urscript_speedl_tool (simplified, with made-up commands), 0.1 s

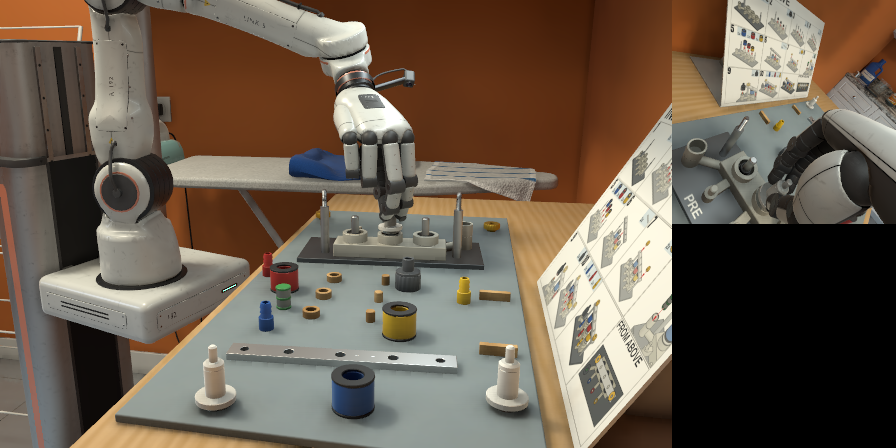R 82 226 942, 4 100 -8, 29 -9 -95, 9, tips 22 50 176, 34 81 178, 9 80 178, -15 61 79, -31 59 72. Base. Camera 320, 0 26 97, 100 1 0

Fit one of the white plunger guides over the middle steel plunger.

speedl(in_tool([-0.003, -0.001, 0.019, 0.00, 0.00, 0.00]), a=5)
rq_move(255)
set_thumb([0.000, 0.000, 0.000])
set_index([0.000, 0.000, 0.000])
set_middle([0.000, 0.000, 0.000])
set_ring([0.000, 0.000, 0.000])
set_little([0.000, 0.000, 0.000])
set_base([0.000, 0.000, 0.00])
